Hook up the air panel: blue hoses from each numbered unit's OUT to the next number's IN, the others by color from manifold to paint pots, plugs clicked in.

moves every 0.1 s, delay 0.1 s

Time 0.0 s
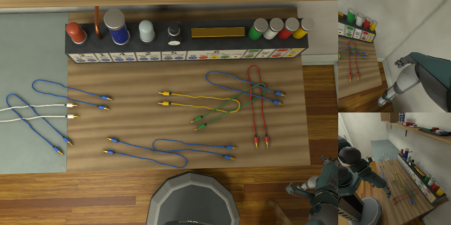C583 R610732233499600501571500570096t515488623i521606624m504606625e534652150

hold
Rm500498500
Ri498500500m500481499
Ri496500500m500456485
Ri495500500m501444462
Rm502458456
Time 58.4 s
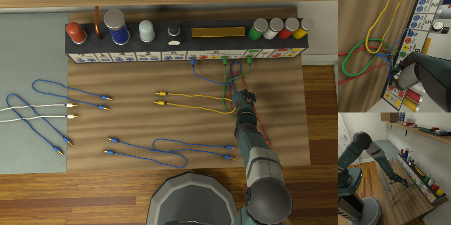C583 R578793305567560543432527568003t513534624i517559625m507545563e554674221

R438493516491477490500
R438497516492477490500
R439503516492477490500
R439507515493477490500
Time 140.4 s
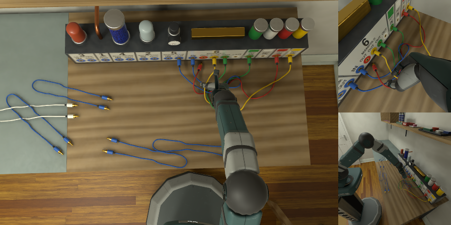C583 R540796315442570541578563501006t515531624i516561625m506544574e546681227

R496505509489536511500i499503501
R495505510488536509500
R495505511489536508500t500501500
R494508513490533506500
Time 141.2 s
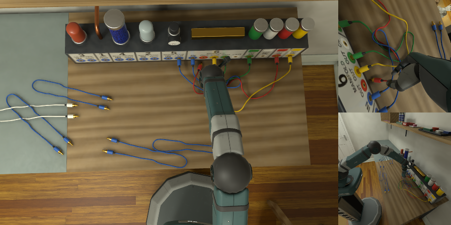C583 R538803325474575560534566433008t515530624i515564626m506544575e542698238

hold
R500500500
hold
R500502501
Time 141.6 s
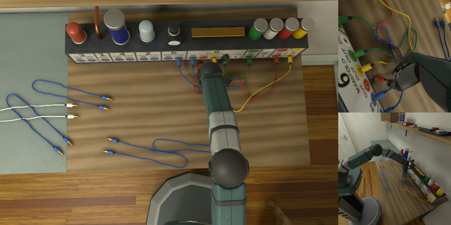C583 R537805327474575560534566433008t515530624i515564626m506544575e541699239

R498508505
R496514508501499500500
R495516510
R495513509
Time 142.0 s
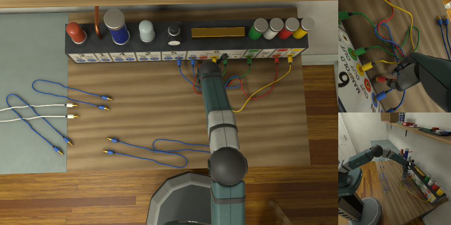C583 R536809329473575561534566433008t515530624i515564626m506544575e541704241

R497507505
hold
hold
R501500500t500504501i501493500
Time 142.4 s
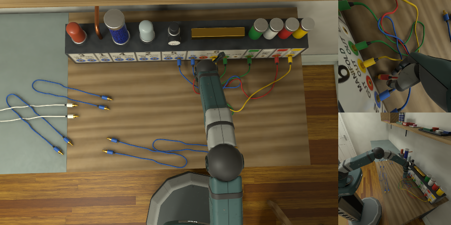C583 R535812331473575561534566434008t515530624i515564626m506544575e540707242

hold
Rt500504500i501493499
R500500500t500506500i501493500
Rt500506500i501494500
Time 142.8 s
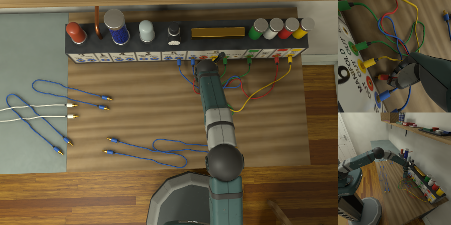C583 R535812331473575561534566434000t515535625i516556626m506544575e540707242

Rt500505500i501494500
Rt500506498i501493498m500500499
Rt501512496i502486496m500500497
Rt501517494i503481493
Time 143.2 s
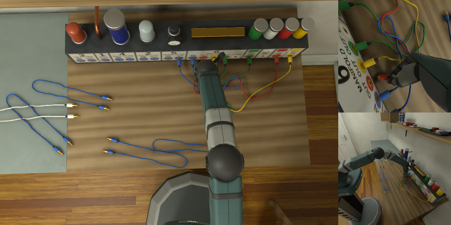C583 R535812331473575561534566434000t515537625i517554626m506544573e540707242

Rt501518494i503481493m500500497
Rm500500497
Rm500500497
Rm500500497
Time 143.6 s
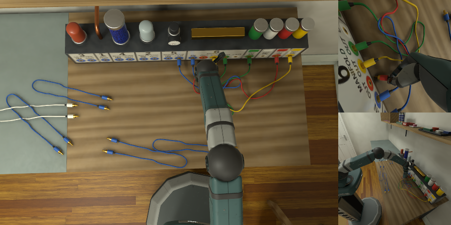C583 R535812331473575561534566434000t515536625i516552626m506544570e540707242

Rm500500497
hold
R500499500500499500500m500500497
R501497498503496500500
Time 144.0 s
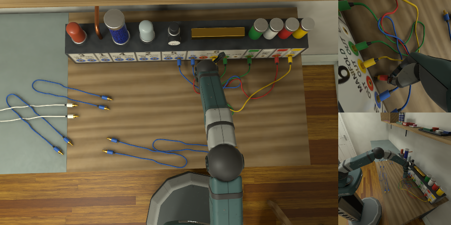C583 R535812331473575561535566434000t515536625i517552626m506544566e540707242

R502494495507492499500m500500497
R503490492511488499500
R504488491514484497500
R508491493516482496500m500501499
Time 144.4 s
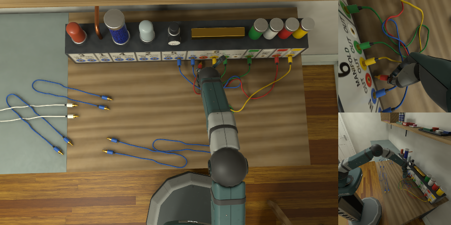C583 R536808329464566566546574451000t515536625i517552626m506544564e542697238

R511497495517482494500
R512500497517483493500
R511501497516484492500
R509501498513488493500
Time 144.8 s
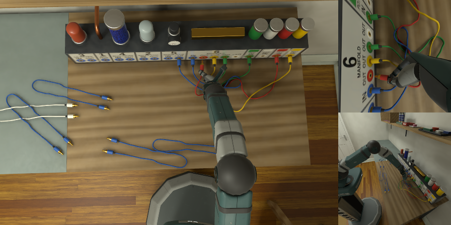C583 R540807327453554570562577482000t515536625i517552626m506545563e545692235

R507501499509492495500
hold
R502500500501499499500
hold
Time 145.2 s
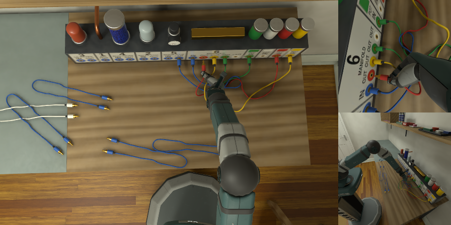C583 R541807327450551570566574493000t515536625i517552626m506545563e546691235

hold
R500500504
R500500508
R500500509
R500500507
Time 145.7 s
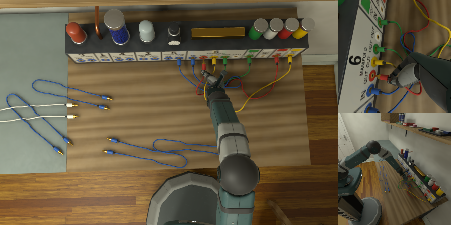C583 R541807329450551570566574493000t515536625i517552626m506545563e546693235

R500499506501500500500
R499499505
R499499505
R499499506
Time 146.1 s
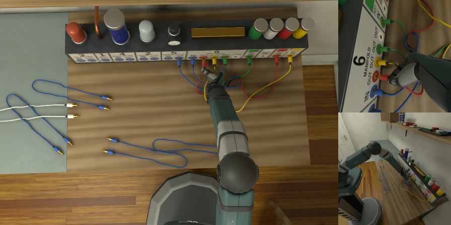C583 R541807331450550571566575493000t515536625i517552626m506545563e546694236

R499499507
R499499508
R499499509
R499500508
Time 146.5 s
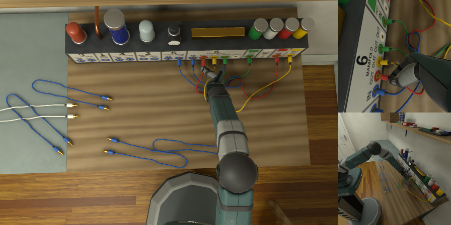C583 R541807333450551570566575493000t514536625i516552626m506545563e546695237

hold
hold
hold
R499498509
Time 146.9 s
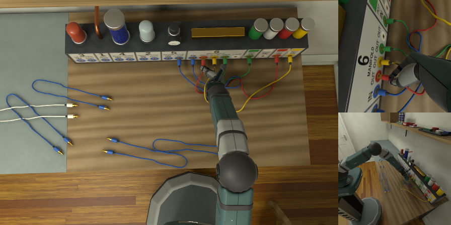C583 R541807333450551570566575493000t512537625i516552626m506545563e546695237

R499496513
R498495515
R498494517
R497495518
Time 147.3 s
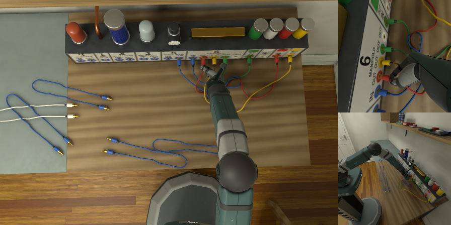C583 R541806335450551570566575492000t510537625i516552626m506545563e546696237

R497495517502500500500
hold
hold
hold
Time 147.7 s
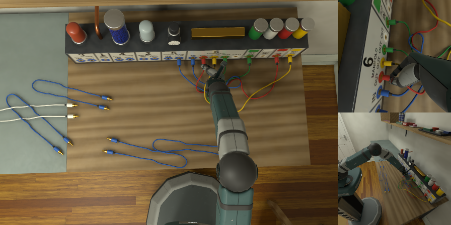C583 R541806335450552570566575492000t510539624i516553626m506545563e546696237

R497498506t507514495i503484494m500500501
R498499497503501501500t506504498i501495498m500499505
R499499493t505492500i499510500m500501507
R501496489501500500500t503497500i499504499m500499509
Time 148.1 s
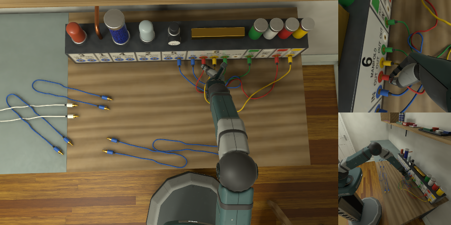C583 R541806335451550571566575493000t514538624i516556626m506544567e546694236

R507490484501499498500t501487501i498513499m500499507
R508482482502497497500t500491500i499509499
R488479480503490495500t500493500
R464479479504482492500i500502500
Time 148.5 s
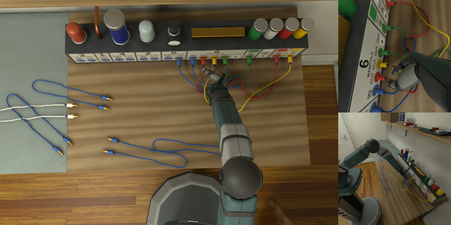C583 R542799327448550570569572499013t515527624i515567625m506543574e546686231

R447482480504478491500
R441485482504477491500
R438486483505477492500
R437487483506477492500
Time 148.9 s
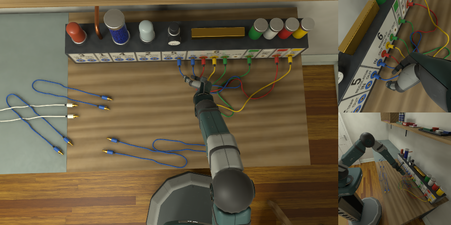C583 R518793319435553554574562527013t515527624i515567625m506543574e537680225

R436488482506477492500
R436490482506477492500
R435492483507477492500
R434494483507477492500
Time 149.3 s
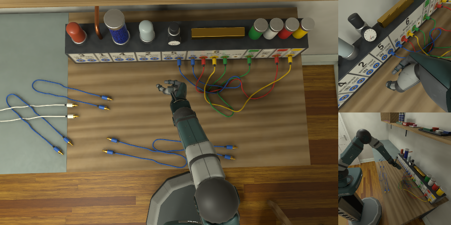C583 R492789311427558536566550556013t515526624i515567625m506543574e528677221

R434497483507477492500
R434499482508477493500
R435502481508478493500
R434504482509478493500
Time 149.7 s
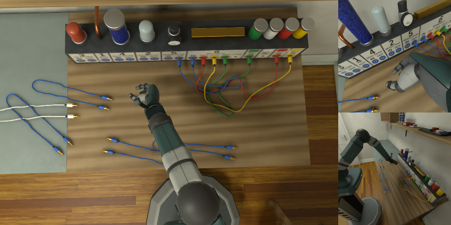C583 R466788303425563518549536580013t515526624i515567625m506543574e517679219

R434507482509478493500
R435510482509479494500
R436512481509480494500
R436513482510480494500
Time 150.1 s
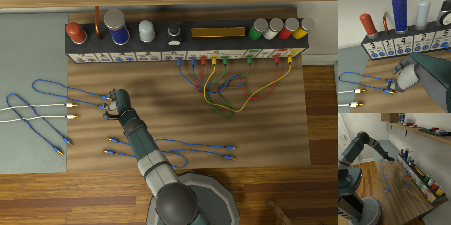C583 R439792296428569504525520595013t515526624i515567625m506543574e505686218

R436513482510481495500
R437514482510481495500
R441517482510483495500
R448520484509485496500
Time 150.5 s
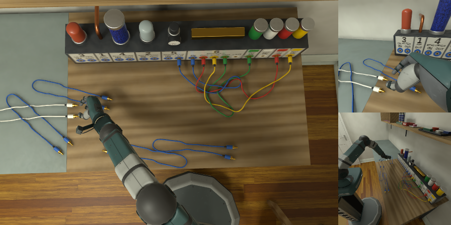C583 R414799288434575495499505600013t515526624i515567625m506543574e494697217

R467523490507490497500
R485523496504495499500
R497515499502498500500
hold
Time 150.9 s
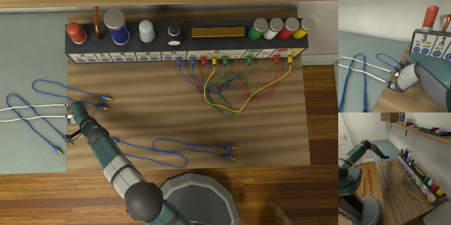C583 R405807285437578494489499599013t515526624i515567625m506543574e488706217

R500500500
hold
R501502501
R501509500500501501500
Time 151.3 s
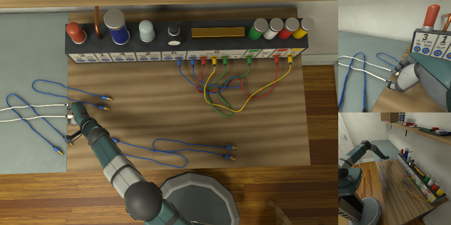C583 R405808285437578494489498599013t515526624i515567625m506543574e488706217

R501517500500501502500
R500520500
R500517501t500504500i500496500
R501510500t500505499i500496499
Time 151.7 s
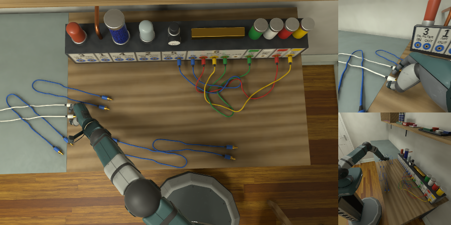C583 R405815285436577495490498599013t515527624i515566625m506543574e487712219

Rt500503500i500497500
Rt499506499i500496499m500500499
Rt499512497i501490497m500500497
Rt500518494i503484494
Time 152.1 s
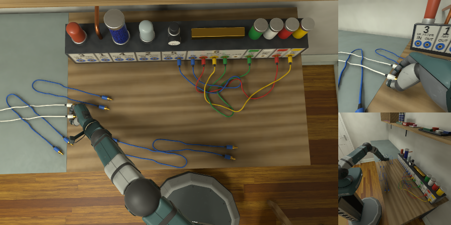C583 R405815285436576495490498599004t517533624i516561624m506543573e487712219

R500501501500499498500t499514496i502488496m500500497
R499500501502494492500m500500497
R498499501504488484500t499513496i501488496m500500497
R497499501507482478500t499512496m500500497
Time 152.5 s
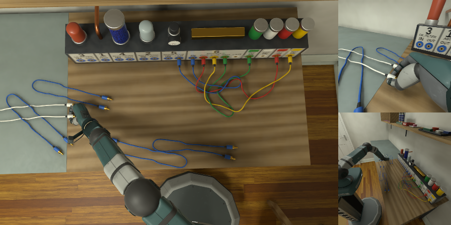C583 R405815285445583492482497598002t518535623i516560624m506543569e486712219

R496499501509478476500t498509497i501491497m500500497
R496499500510476477500t498506498i501494498m500500497
R496500499511475479500t497504499i501496499m500500497
R497500498513474481500t497502499i500497499m500500497
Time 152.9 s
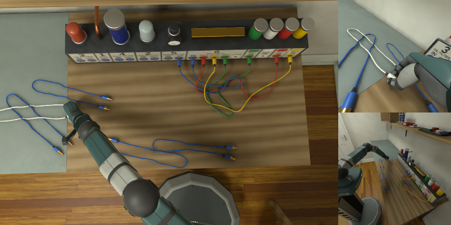C583 R404815286477597492449495586002t518535623i516561624m506543566e485714218

R497501498514473482500i500497500m500501498
R497501497516472484500t498502500
R498501497517473486500t499503500i501494499
R499501496519473488500t498501500i501495499
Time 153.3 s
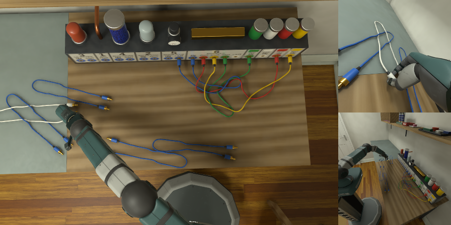C583 R404815285500599510419494559003t518535623i515562625m506544563e484715217

R499503496520473489500m500500501
R500504496522474491500t497499500i500497499m500500502
R501504496524476493500m500500503
R501505495526477495500t498498501i500498500m500500504
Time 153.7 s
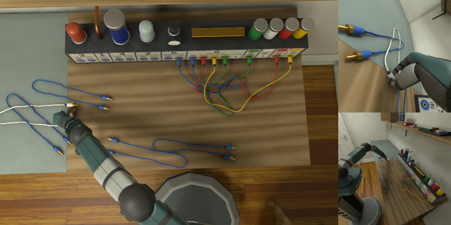C583 R404815285504591542403493523004t516535623i515562625m507544565e483712215

R501505495527479496500m500500504
R502505495526483497500i500498500m500500504
R502504497523487499500t501500500i501496499
R501503498514493500500t502506498i502490497
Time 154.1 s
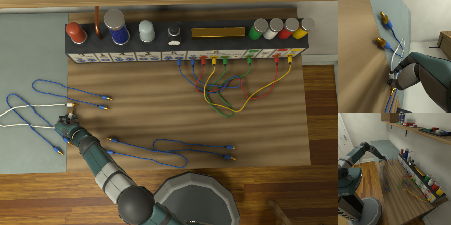C583 R404815284493570571400495496005t515533624i515563626m507544570e482712214

Rt502513496i502484494m500500498
Rt503516494i503482493m500500497
R500501500500500500500
Rt503517494m500500497
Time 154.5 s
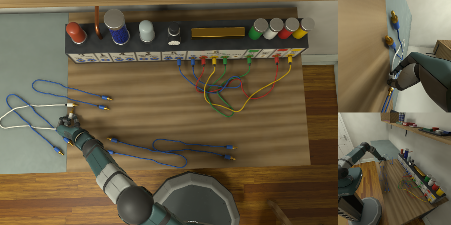C583 R404815284491567574400495493003t515534624i516560624m507544567e482712214

Rt503516495m500500497
Rm500500497
hold
R500501498t503518494i503483494m500501498
R500500489500499500500t503520493i503481493
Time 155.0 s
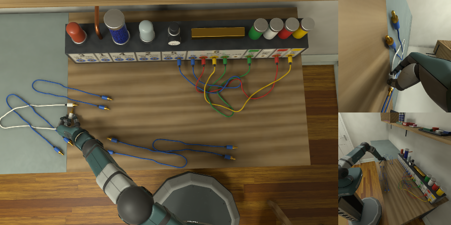C583 R404815284491566574400495493003t516534624i516560624m507544564e482712214

R501496480500497500500
R503482479502496498500t504520493
R508468485504495496500
R528470489505496493500
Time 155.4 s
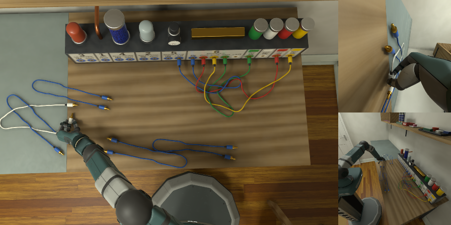C583 R405811278489565575401497488003t517534624i516560625m507545563e483703210

R550480490505498492500t502517494i503483493
R563489491505499492500t502519493i503481492
R567493492505500491500
R568495493505501491500
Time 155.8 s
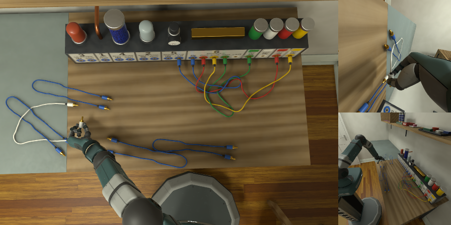C583 R425803273494560580402509485003t517534624i516560625m507545563e492688208

R568495494504501491500
R569495495504502491500
R570495497504503491500
R570496499504503491500
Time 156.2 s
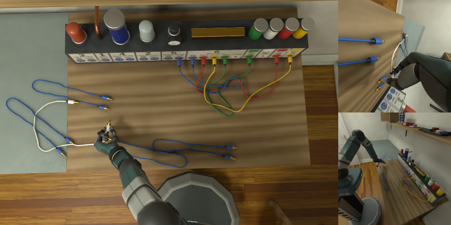C583 R452800270502555583403523488003t517534624i516560625m507545563e502679208

R569496501504503490500
R569495503504504489500
R569495505503505489500
R569496507503506489500
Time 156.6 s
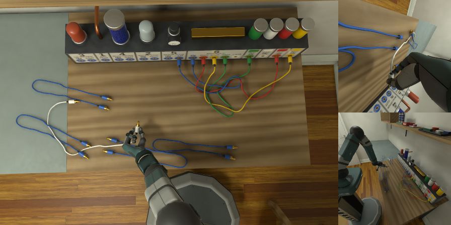C583 R480798270513549586407537493003t517534624i516560625m507545563e513673210

R569496508503506489500
R569495508502507489500
R570495508501507489500
R571495509500508488500
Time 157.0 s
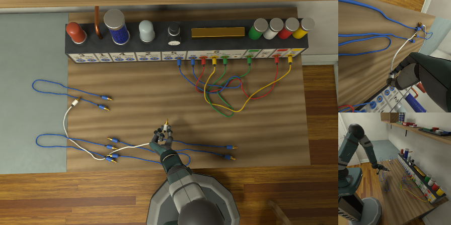C583 R508796272527543586414550502003t517534624i516560625m507545563e526669211

R571496509499508488500
R570495509499508489500
R570495508499508489500
R571495508498508489500
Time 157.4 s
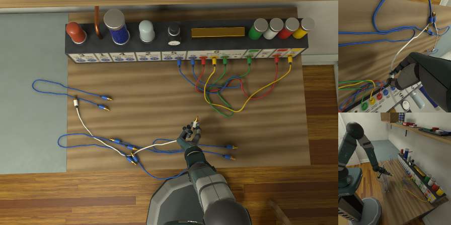C583 R535794275542538582423564510003t517534624i516560625m507545563e538666211

R571496508497508490500
R570496510496508490500
R570496513496507490500
R568498520495505490500
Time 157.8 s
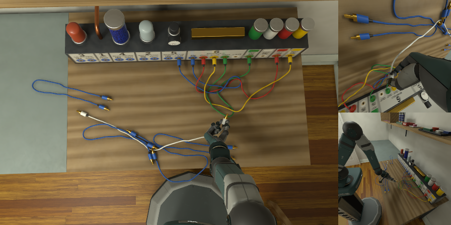C583 R563792278555535576435574513003t518534624i516560625m507545563e550666211

R566500528495503490500
R558504539494499490500
R549507548494496491500
R538510556494494492500
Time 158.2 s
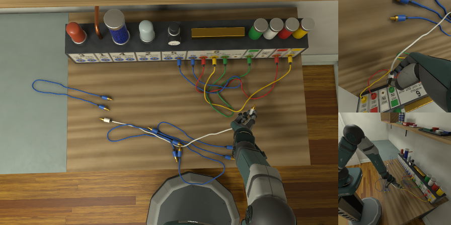C583 R587793291561533573446584508003t518534624i516560624m507545563e560672217

R528512560495492493500
R521514562495491493500
R517515560496491494500
R511517551497493496500
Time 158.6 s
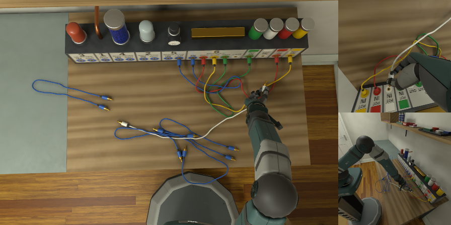C583 R598798316555533577454589495003t517534624i516559624m507545563e565686229

R506520541498495497500
R501519531499496498500
R499516523500497499500
R499509512
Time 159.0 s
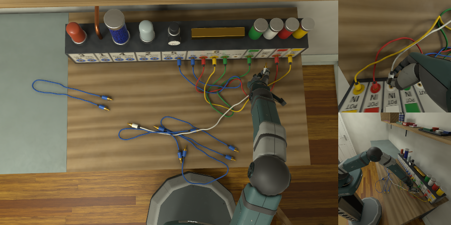C583 R600806332551533579458590489003t517534624i516559624m507545563e566700236

R499504504t501514496i502487496
R499500500t500508498i501493498
hold
hold
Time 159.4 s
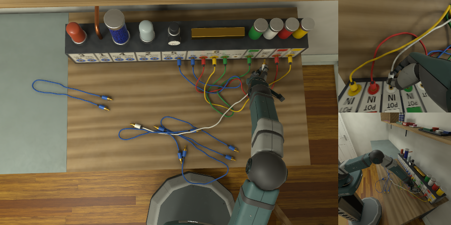C583 R600807334551533580459590489004t517533624i516560625m507545563e566701237

hold
R498502505
R495504510
R496503511499499501500
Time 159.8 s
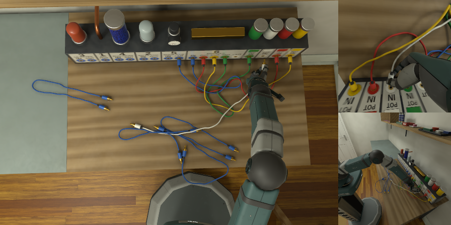C583 R600808335550532580459590489004t517533624i516560625m507545563e566703238

R499500509497499500500
R501496506493497500500
R502495504490496500500
R502494503487495500500
